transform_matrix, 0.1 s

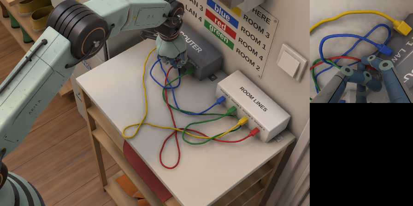R 599 269 41, 13 3 -99, 97 22 13, 14, tips 0 28 101, 9 4 147, -7 3 147. Base. Camera 156 -559 1149, 24 53 -82, 91 -42 0
matrix: -0.225 0.966 0.130 0.599 0.974 0.223 0.026 0.269 -0.004 0.133 -0.991 0.041; gripper: 0.014; thumb: 0.000 0.028 0.101; index: 0.009 0.004 0.147; middle: -0.007 0.003 0.147
base: 0.000 0.000 0.000

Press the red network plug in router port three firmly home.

matrix: -0.225 0.966 0.129 0.600 0.974 0.223 0.025 0.269 -0.004 0.132 -0.991 0.041; gripper: 0.001; thumb: 0.000 0.028 0.102; index: -0.002 0.002 0.141; middle: 0.002 0.001 0.141
